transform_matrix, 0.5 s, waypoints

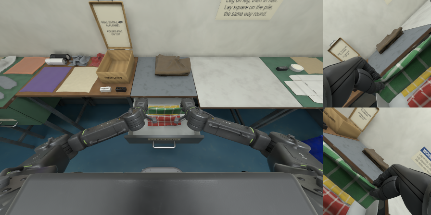R 473 -123 868, 34 2 -94, 94 5 34, 1, tips 13 29 106, 19 42 106, 3 43 106, -10 39 103, -23 40 92. L 474 88 868, 34 -1 -94, -94 5 -34, 1, tips 12 -28 105, 16 -42 105, 3 -42 106, -11 -38 102, -23 -40 92. Base. Head 0 56. Camera 124 0 1388, 56 0 -83, 0 -100 0
right matrix: -0.052 0.938 0.342 0.473 0.999 0.047 0.022 -0.123 0.004 0.343 -0.939 0.868; gripper: 0.001; thumb: 0.013 0.029 0.106; index: 0.019 0.042 0.106; middle: 0.003 0.043 0.106; ring: -0.010 0.039 0.103; little: -0.023 0.040 0.092
left matrix: -0.053 -0.940 0.337 0.474 -0.999 0.051 -0.014 0.088 -0.004 -0.338 -0.941 0.868; gripper: 0.001; thumb: 0.012 -0.028 0.105; index: 0.016 -0.042 0.105; middle: 0.003 -0.042 0.106; ring: -0.011 -0.038 0.102; little: -0.023 -0.040 0.092
base: 0.000 0.000 0.000
head: -0.003 0.978

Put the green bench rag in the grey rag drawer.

right matrix: -0.044 0.955 -0.293 0.419 0.999 0.042 -0.014 -0.122 -0.001 -0.293 -0.956 0.745; gripper: 0.000; thumb: 0.015 0.050 0.098; index: 0.016 0.031 0.101; middle: 0.003 0.037 0.103; ring: -0.010 0.038 0.102; little: -0.023 0.041 0.092
left matrix: -0.061 -0.954 -0.294 0.420 -0.998 0.058 0.019 0.088 -0.001 0.295 -0.956 0.744; gripper: 0.000; thumb: 0.015 -0.048 0.099; index: 0.016 -0.032 0.102; middle: 0.004 -0.037 0.103; ring: -0.010 -0.038 0.103
head: -0.005 0.978
